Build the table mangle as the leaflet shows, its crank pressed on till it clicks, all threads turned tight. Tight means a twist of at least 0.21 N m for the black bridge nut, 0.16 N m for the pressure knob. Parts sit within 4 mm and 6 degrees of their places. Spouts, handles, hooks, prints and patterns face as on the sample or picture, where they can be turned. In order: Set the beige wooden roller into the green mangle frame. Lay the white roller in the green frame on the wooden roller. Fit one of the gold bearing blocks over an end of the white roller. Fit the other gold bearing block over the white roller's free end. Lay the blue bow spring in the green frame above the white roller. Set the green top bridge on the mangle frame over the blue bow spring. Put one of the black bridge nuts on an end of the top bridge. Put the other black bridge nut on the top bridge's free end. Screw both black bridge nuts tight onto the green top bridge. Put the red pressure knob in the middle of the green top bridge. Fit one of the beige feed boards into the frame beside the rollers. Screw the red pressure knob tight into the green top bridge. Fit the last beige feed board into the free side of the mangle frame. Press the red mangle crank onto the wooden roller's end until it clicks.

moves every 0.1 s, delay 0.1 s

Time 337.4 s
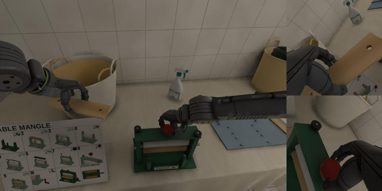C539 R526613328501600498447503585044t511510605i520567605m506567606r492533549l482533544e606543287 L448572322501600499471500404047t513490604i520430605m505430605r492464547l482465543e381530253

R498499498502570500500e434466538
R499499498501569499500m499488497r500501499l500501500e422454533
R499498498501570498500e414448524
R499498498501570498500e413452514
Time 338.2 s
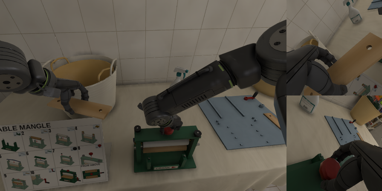C539 R526613328499600499586501552044t514510605i520567605m505566605r492535548l482534544e563522302 L448572322501600499471500404047t513490604i520430605m505430605r492464547l482465543e381530254

R498498499501535500500
hold
hold
hold
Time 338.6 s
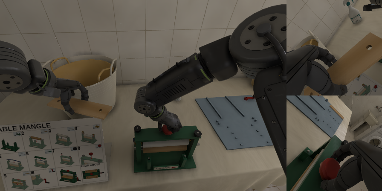C539 R526613328499600500600501505044t513510605i520567605m505567606r492536547l482535543e553520301 L448572322501600499471500404047t513490604i520430605m505430605r492464547l482465543e380530254

hold
hold
hold
hold
hold
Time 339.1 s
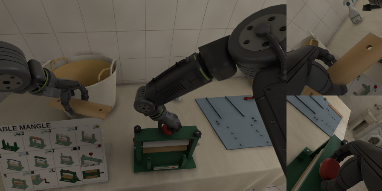C539 R526613328499600500600501504044t513510605i520567605m505567606r492536547l482535543e552520302 L448572322501600499471500404047t513490604i520430605m505430605r492464547l482465543e380530254

hold
hold
R500499499
hold
hold
hold
R500499499
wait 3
R499499499t501509499i499494499m500492498
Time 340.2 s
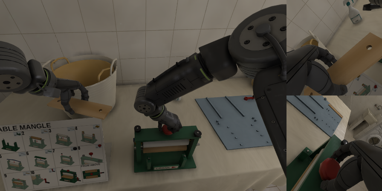C539 R526613328499600500600501504044t513510605i520567605m505566606r492536547l482535543e553520302 L448572322501600499471500404047t513490604i520430605m505430605r492464547l482465543e381530254

R498498499500499500500t500503500i500498500m500497500e493497498
Rt500499500i500501500m500501500e490494497
R499498499500495500500t500499500i500501500m500501500
R500499499500478500500t500498500i500501500m500501500
R501499499500457500500t500497500i500501500m500501500
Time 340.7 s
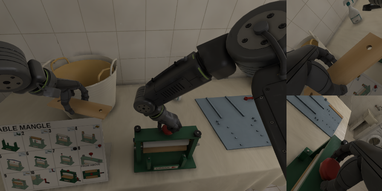C539 R526613328499600500600501506048t513509605i520569605m505569606r492536547l482535543e551519301 L448572322501600499471500404047t513490604i520430605m505430605r492464547l482465543e381530254

R501499499500441500500t500494500i500505500m500506499r500499501l500500501e524490493
R501499499500434500500t500497500m500506499r500498503e540497495
R500500498500431500500i500503500m500504499r500499505l500498504e551502495
R500500498500431501500m500501500l500499503e568516495
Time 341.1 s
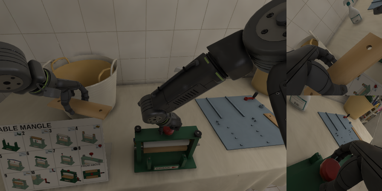C539 R526613329500600499581501558057t513504605i520573605m505574606r492535548l482535543e558516299 L448573322501600499471500404047t513490604i520430605m505430605r492464547l482465543e381531254

R500500498501431501500m500499500r500500502l501499504e584532493
R500499498501431501500r500500502l501499503e595548487
R501499499501431501500e594557478
R503499499501431501500r500500502e583558470
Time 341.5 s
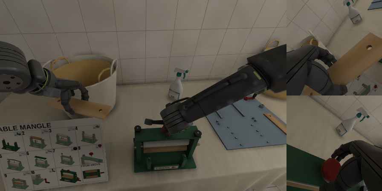C539 R525613328500600498515502599057t513504605i520574605m505574605r492534552l482533548e582523297 L448572322501600499471500404047t513490604i520430605m505430605r492464547l482465543e381531254

R504500499501432501500r500500502l500500501e566552468
R503499500501434501500l500500501e546538473
R502499501501438502500l500500501
R501499502501442503500r500500501
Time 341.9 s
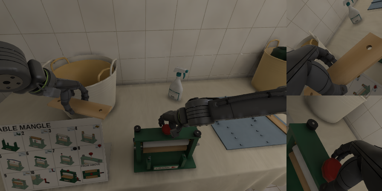C539 R526613328502600498441503581057t513504605i520574605m505574605r492534555l482533549e605540288 L448572322501600499471500404047t513490604i520430605m505430605r492464547l482465543e380530254

R500498503501445503500
R499498502501443503500e496519509
R499498501500440503500
R499498499500435503500
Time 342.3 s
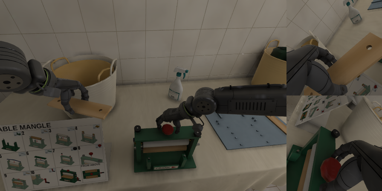C539 R526613329502600499402502520057t513504605i520574605m505574605r492534556l482533550e606546288 L448572322501600499471500404047t513490604i520430605m505430605r492464547l482465543e381530254

R499498499500432503500e471521529
R498498498500430502500
R498498498500435502500e457505532
R499498498500454501500
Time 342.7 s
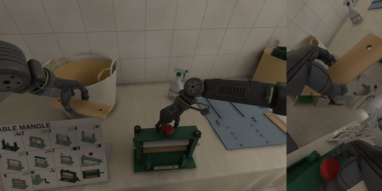C539 R526613329500600500411500455057t513504605i520574605m505574605r492534556l482533550e599551295 L448572322501600499471500404047t513490604i520430605m505430605r492464547l482465543e380530254

hold
R501499499
hold
hold
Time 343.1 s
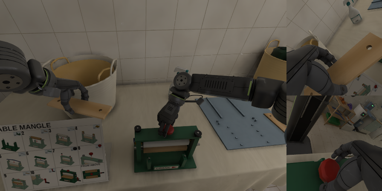C539 R526612328499600500435499424057t513504605i520574605m505574605r492534556l482533550e592551300 L448572322501600499471500404047t513490604i520430605m505430605r492464547l482465543e381530254

hold
hold
Rt500502500i500496500m500497500
R500500499500501500500t500504500i500494500m500495500
R500500499500502500500m500495500
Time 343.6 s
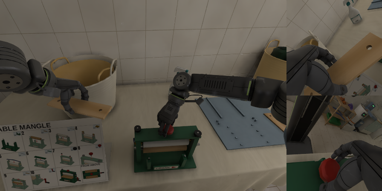C539 R526612328500600500435500424054t513505605i520572605m505573605r492534556l482533550e592551300 L448572322501600499471500404047t513490604i520430605m505430605r492464547l482465543e381530254

Rt500504500i500495500m500495500
R501499499500502500500t500504500i500495500m500495500
R501499499500505500500i500495500m500495500
R501499499500523500500t500501500i499499500m500499500
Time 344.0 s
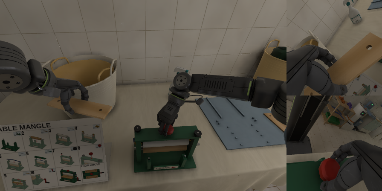C539 R526613328500600500433500426046t513509605i521567605m505567606r492534556l482533550e592551300 L448572322501600499471500404047t513490604i520430605m505430605r492464547l482465543e381530254

R501500499500544500500t500506500i499497500m500497499r500500499l500500499e528494480
R501500499500560500500t501513498i499494499m500494498r500500497l500500498
R501499499500566500500t501516498i499492499m500493498l501500498e534482470
R501499499500567501500t502514498l501501498
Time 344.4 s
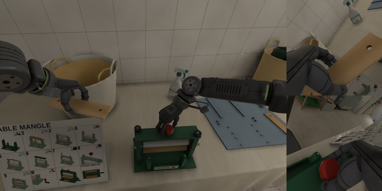C539 R526613329501600500406501465044t512510605i520567605m505567605r492534554l482533549e599550295 L448572322501600499471500404047t513490604i520430605m505430605r492464547l482465543e381530254

R501499499500565501500m500492498r500500498l501501498e519476477
R500499498500561501500i499491499r500500498l500500498e510477484
R500499497500556501500r500500498l500500498e508490489
R499499496500554501500e509511494
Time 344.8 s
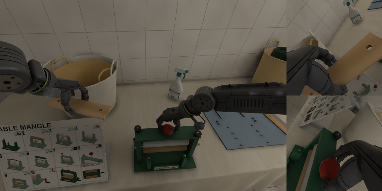C539 R526613329502600499407502536044t513511604i521567605m505567605r492534551l482533546e607543287 L448572322501600499471500404047t513490604i520430605m505430605r492464547l482465543e381530254

R500499497501558501500m500492499r500500498l500500498e503523502
R500499498502564501500
R500499499502568501500e477511524
R499499499502570501500t504512499r500501498l500501499e460493534
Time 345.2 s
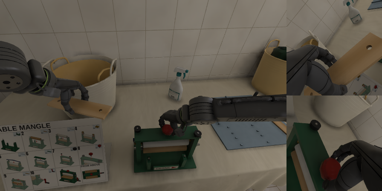C539 R526613328501600498449502586044t511512604i521568605m505568605r492534549l482533544e608546286 L448572322501600499471500404047t513490604i520430605m505430605r492464547l482465543e380530253

R499499499502570500500e443472539
R499499498501569499500e426453537
R499499499501569498500e413440529
R500499499501570498500e409441519
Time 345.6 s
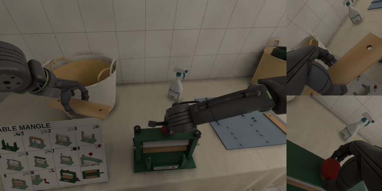C539 R525613328498600498524502597044t512511604i521567605m505568605r492535548l482534543e593540297 L448572322501600499471500404047t513490604i520430605m505430605r492464547l482465543e380530254

R500498499501570497500t505512499r499501499l500501499e413453510
R500498499501571498500e423466503
R500499499500570498500e434478500
R499498499500565499500e446487499
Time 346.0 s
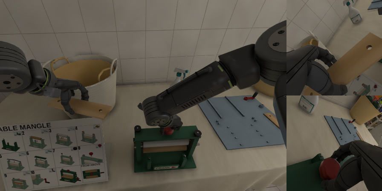C539 R526613329499600499586501551044t513511605i521567605m505567605r491536547l482535543e566524302 L448572322501600499471500404047t513490604i520430605m505430605r492464547l482465543e381530254

R499498499500546499500
hold
hold
Rt502513498r500501500
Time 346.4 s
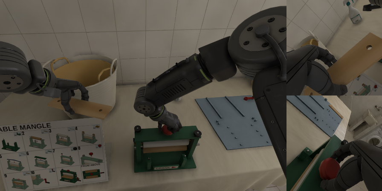C539 R526613328500600500600500504044t514511605i521567605m505567605r491536547l482535542e553521302 L448572322501600499471500404047t513490604i520430605m505430605r492464547l482465543e381530254

hold
hold
hold
hold
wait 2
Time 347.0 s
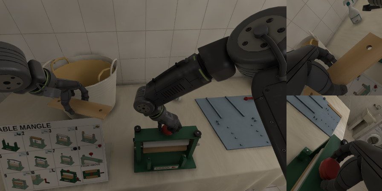C539 R526613328500600500600500503044t513511604i521567605m505567605r491536547l482535542e553521302 L448572322501600499471500404047t513490604i520430605m505430605r492464547l482465543e381530254

hold
Rt501511499i499493499m500494498e495497498
R500499499500499500500t500505500i499497500m500497500
Rt500499500i500501500m500501500e491493496
R500499499500495500500i500501500m500501500
R500499499500478500500t500498500i500501500m500502500
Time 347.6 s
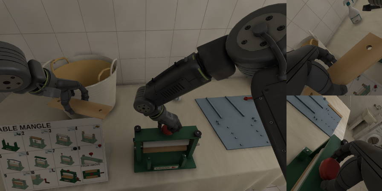C539 R526613328500600500600500504046t513510605i520568605m505568606r491536547l482535542e551520301 L448572322501600499471500404047t513490604i520430605m505430605r492464547l482465543e381530254

R501499499500457500500t500497500i500502500m500502500
R501499499500441500500t500495500i500504500m500504500e524490493
R501499499500434501500i500505500m500505500r500500503l500499501e542497495
R501499498500431501500i500503500r500498505l500498504e552501494
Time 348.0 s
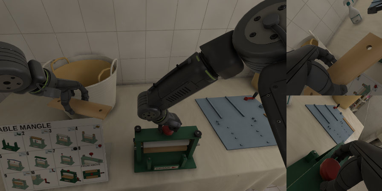C539 R526613329500600499591500541052t513507605i520571605m505571606r491536547l482535542e554516299 L448573322501600499471500404047t513490604i520430605m505430605r492464547l482465543e381530254

R501500498500431501500m501501500r500497504l501497504e568514495
R500500498501431501500r500499504l501499505e584531493
R500500498501431501500r500499504e595548488
R501499499501431501500t499500500e593557479
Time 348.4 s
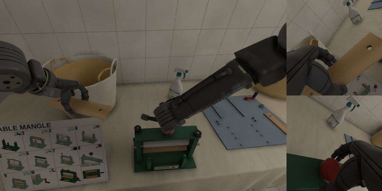C539 R526613328500600498536502593057t513504605i520574605m505574606r491534552l482532547e574519298 L448572322501600499471500404047t513490604i520430605m505430605r492464547l482465543e381530254

R503499499502431501500r500500502l500500502e585557470
R504500500501432501500e568552468
R504500500501434501500e546537473
R502499501501438502500e524517483
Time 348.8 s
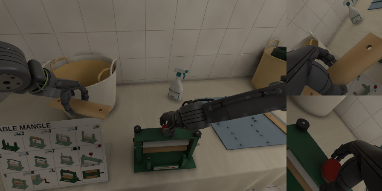C539 R525613328501600498458502591057t512504605i520574605m506574606r491534555l482533550e601536290 L448572322501600499471500404047t513490604i520430605m505430605r492464547l482465543e380531254

R501498502501442503500e511510492
R500498503501445503500
R499498502501443503500
R499498501500440502500
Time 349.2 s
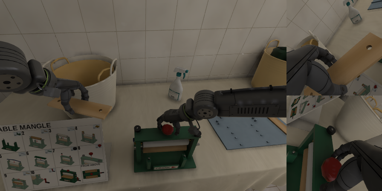C539 R526613328502600499410502544057t512504605i520574605m506574606r491534556l482533550e607542286 L448572322501600499471500404047t513490604i520430605m505430605r492464547l482465543e381530254

R499498499500435502500
R499498498500432502500e471522529
R498498498500430503500
R498498498499435502500e457505532
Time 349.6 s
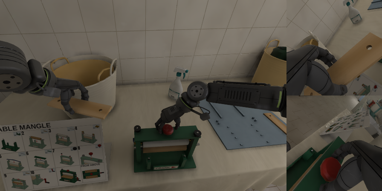C539 R526613329502600500403502475057t512504605i520574605m506574606r491534556l482533550e603551292 L448572322501600499471500404047t513490604i520430605m505430605r492464547l482465543e380530254

R499499499499454501500
R500499499
R501499499500491500500
hold
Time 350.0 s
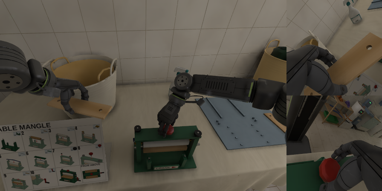C539 R526613328500600499433499426057t512504605i520574605m506574606r491534556l482533550e593552299 L448572322501600499471500404047t513490604i520430605m505430605r492464547l482465543e381530253

hold
hold
R500500499
hold
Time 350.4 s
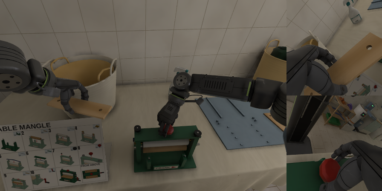C539 R526613328499600499435499424057t512504605i520574605m506574606r491534556l482533550e592552300 L448572322501600499471500404047t513490604i520430605m505430605r492464547l482465543e381530254

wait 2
Rt500504500i499496500m500496500
R501499499501501500500t500505500i499495500m500495500
R501499499501502500500i500495500m500495500
Rt500504500i500495500m500495500
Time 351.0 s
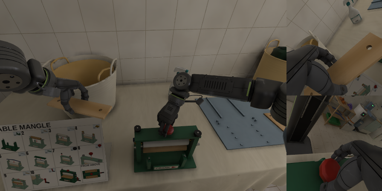C539 R526613328500600500434499425051t512507605i520571605m506571606r491534556l482533550e592552300 L448572322501600499471500404047t513490604i520430605m505430605r492464547l482465543e381530254

R500500499500502500500t500504500i500495500m500494500
R500500499500506500500t501500500i500499500m500499499
R500500499500523500500t501506500i500498500m500497499r500500499l500500499e515497490
R501500499500544500500t501513499i499495500m499495499r500500497l501500498
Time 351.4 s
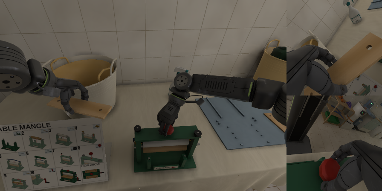C539 R526613328500600500432500427047t512509605i520568605m506568606r491534556l482533550e593552300 L448572322501600499471500404047t513490604i520430605m505430605r492464547l482465543e381530254

R501500499500559500500t501516498i499493499m499493498e534488473
R501499498500566500500l501500498
R501499498500566501500t502516498i499491499m500491498r500500498l501500498
R500499499500564501500t502515498r500500498e515469479
